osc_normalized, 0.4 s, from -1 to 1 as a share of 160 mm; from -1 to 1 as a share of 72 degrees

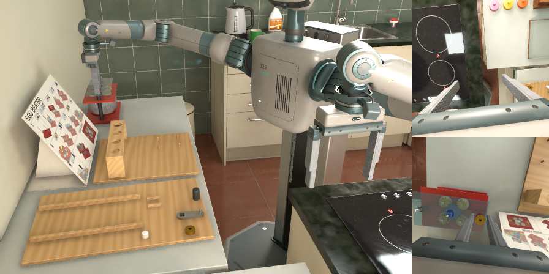R 497 -680 156, 1 0 -100, 48 88 0, 37. L 413 473 264, 0 0 -100, 91 -42 0, 128. Base. Camera 1086 889 743, -53 -71 -46, -80 60 -1

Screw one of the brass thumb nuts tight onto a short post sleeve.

[-0.002, 0.001, -0.001, 0.001, 0.001, -0.040, 0.68, 0.000, 0.000, 0.000, 0.000, 0.000, 0.000, -1.00, 0.000, 0.000, 0.000]
